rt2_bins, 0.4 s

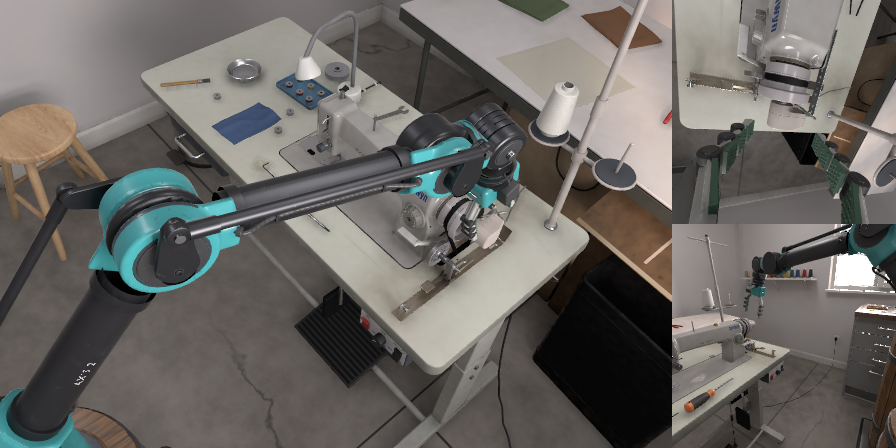R 59 -887 220, 0 -32 -95, -2 -95 32, 85. Camera -263 -205 1017, 47 -43 -77, -64 -76 3

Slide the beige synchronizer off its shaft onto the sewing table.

0 126 119 110 128 128 130 67
